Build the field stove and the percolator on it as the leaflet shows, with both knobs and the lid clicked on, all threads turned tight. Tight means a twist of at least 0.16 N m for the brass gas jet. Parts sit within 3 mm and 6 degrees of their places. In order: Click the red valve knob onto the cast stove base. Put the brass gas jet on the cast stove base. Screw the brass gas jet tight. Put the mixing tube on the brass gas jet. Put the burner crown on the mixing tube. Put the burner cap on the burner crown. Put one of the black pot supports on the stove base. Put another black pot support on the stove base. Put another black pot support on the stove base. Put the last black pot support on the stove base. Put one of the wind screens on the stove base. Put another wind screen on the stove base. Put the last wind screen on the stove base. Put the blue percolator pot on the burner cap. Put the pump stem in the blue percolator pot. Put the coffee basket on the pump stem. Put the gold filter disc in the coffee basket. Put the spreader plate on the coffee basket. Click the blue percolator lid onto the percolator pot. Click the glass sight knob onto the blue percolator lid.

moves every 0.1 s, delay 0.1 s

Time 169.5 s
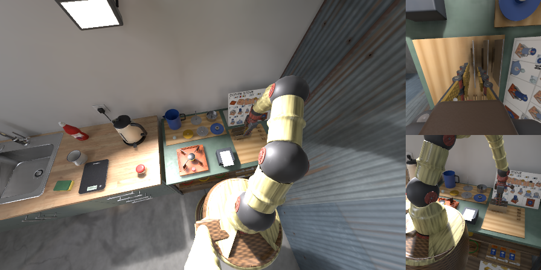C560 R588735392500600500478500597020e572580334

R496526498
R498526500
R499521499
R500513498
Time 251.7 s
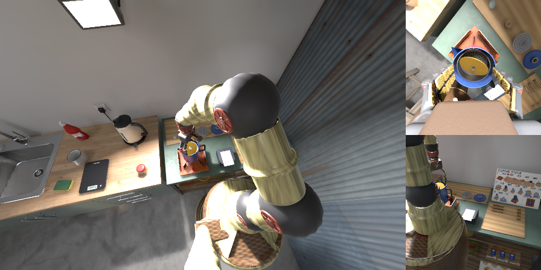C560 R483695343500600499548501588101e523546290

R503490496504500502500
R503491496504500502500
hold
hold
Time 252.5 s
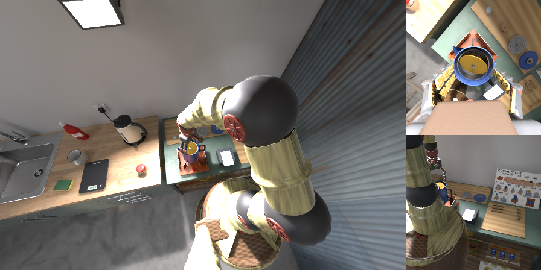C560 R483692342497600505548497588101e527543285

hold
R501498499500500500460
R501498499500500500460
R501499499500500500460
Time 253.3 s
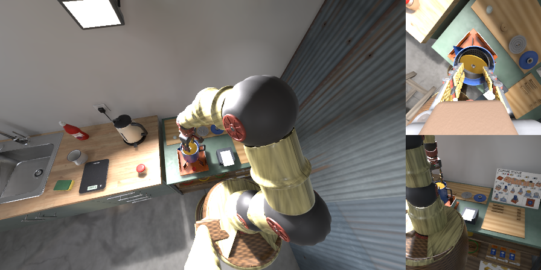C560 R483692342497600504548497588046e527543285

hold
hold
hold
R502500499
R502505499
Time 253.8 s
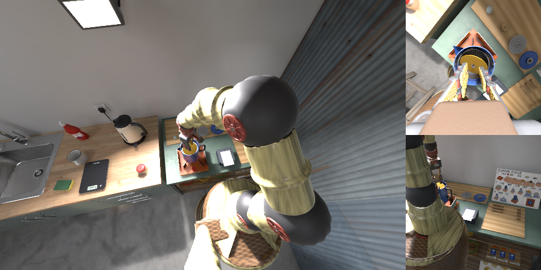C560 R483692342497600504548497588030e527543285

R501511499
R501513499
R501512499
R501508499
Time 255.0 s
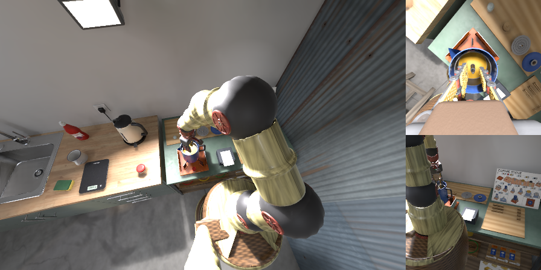C560 R483700343497600504548497588030e523548290

hold
hold
R502497498
R502495497
R503497496
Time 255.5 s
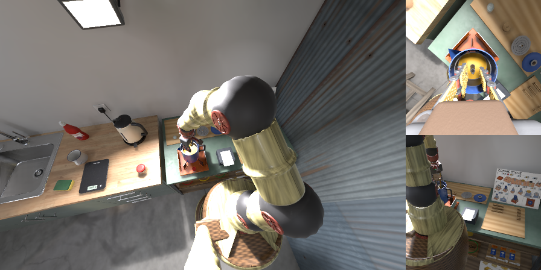C560 R483700343497600504548497588030e523547290

R504500495
hold
R501499500
R499499502
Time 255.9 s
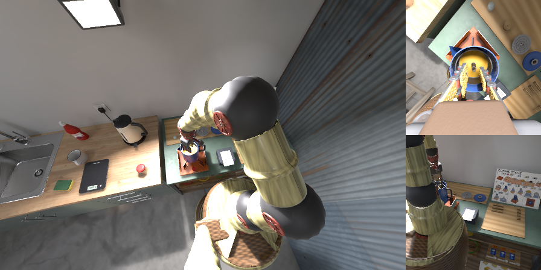C560 R483700342497600505548497588030e523547290

hold
R500500501
R500500501
hold
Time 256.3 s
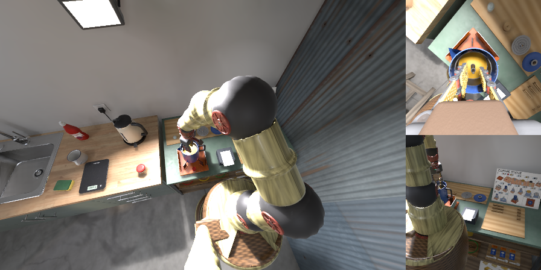C560 R483701343497600504548497588030e523548291

R501498499
hold
hold
R501489499
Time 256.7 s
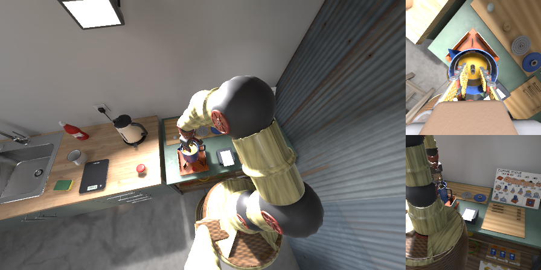C560 R482701343497600504548497588030e522548291

R501478499
R502467500
R503463502
R505470509500502500500
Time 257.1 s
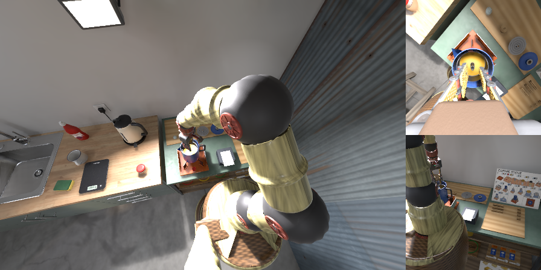C560 R483691343497600505548497588030e526544286

R507481518500504500500
R511497531499506500500
R514509540498508500500
R516518544498508499500
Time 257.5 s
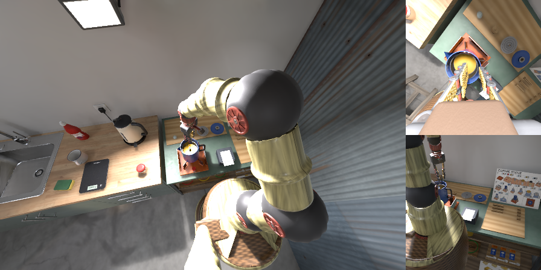C560 R486687356497600503555499583030e527544292

R517523545500508499500
R517526544500509499500
R517526543500509500500
R517526544500509500500
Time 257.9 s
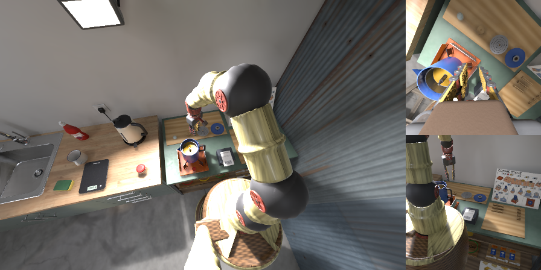C560 R492697373498600501564500577030e525551304

R518527544501509499500
R517528544501508499500
R515529543501508500500
R514529538501508500500
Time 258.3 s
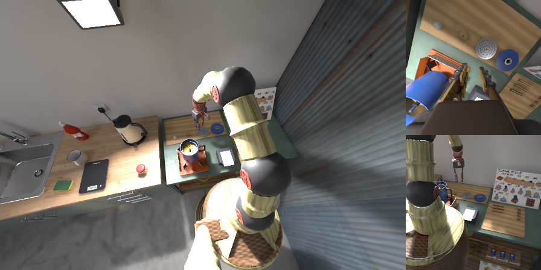C560 R498709392499600500573501568030e525564321

R513530532501506499500
R510530524501505499500
R507530518501504500500
R504532510
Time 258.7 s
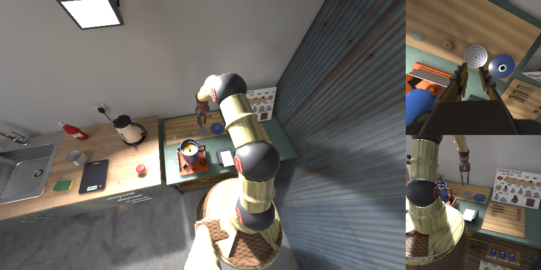C560 R502723405500600499579501561030e525578334

R503534504501501500500
R502535501
R501533500
R501528498
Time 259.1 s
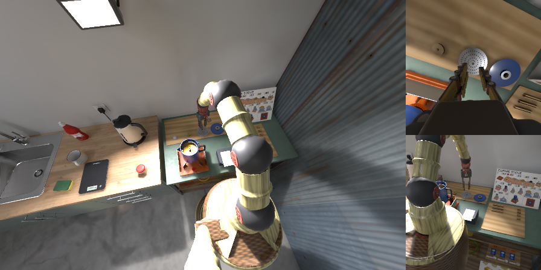C560 R503738408500600499580501560030e524589341

R501520498
R501509498
R501501499
hold
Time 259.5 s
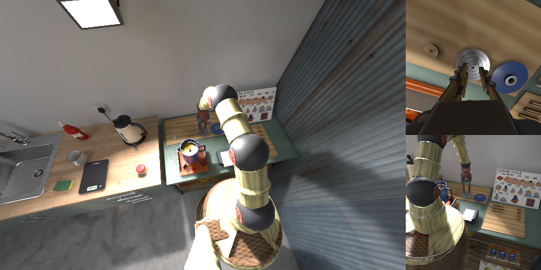C560 R503746408500600499580500560030e523596343

hold
R500506499
R499513499
R500515498
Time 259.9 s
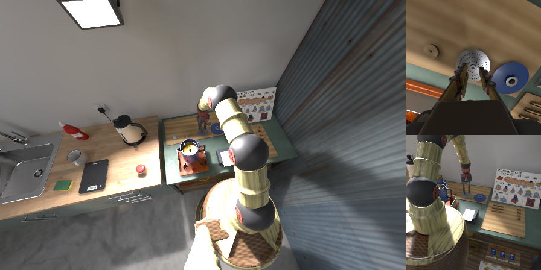C560 R503748408500600500580500560030e523597344

R501511499
R501505499
hold
hold
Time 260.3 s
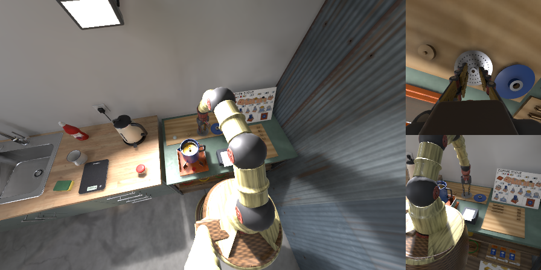C560 R503752408500600500580500560030e522601345

R501498499501500500470
hold
R501499499
hold
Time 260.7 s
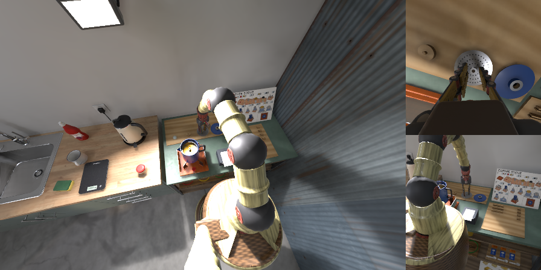C560 R503752408500600500580500560030e522601345

hold
hold
hold
hold
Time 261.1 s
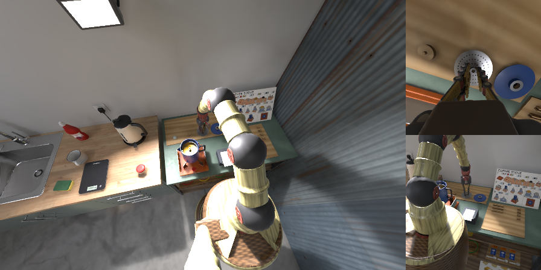C560 R503752408500600500580500560016e522601345

hold
hold
hold
hold
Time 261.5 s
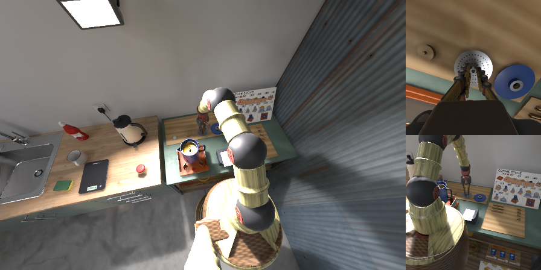C560 R503752408500600500580500560015e522601345

R501489499
R501479499
R501466499
R501458498
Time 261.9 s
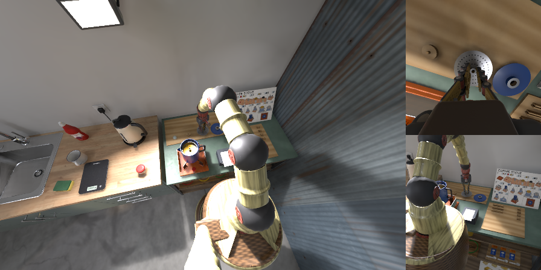C560 R503747407500600501580500560015e523598344

R501450500
R501447500499500500500
R501446500
R501448499
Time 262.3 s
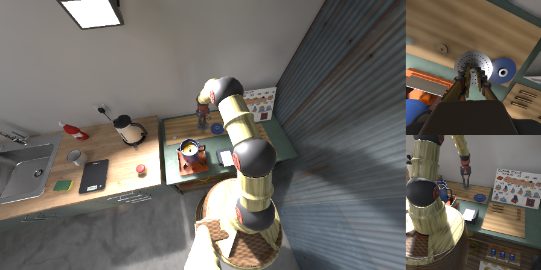C560 R503726408500600501580500560015e525584338

R498452494
R494457488
R488463477
R482466467
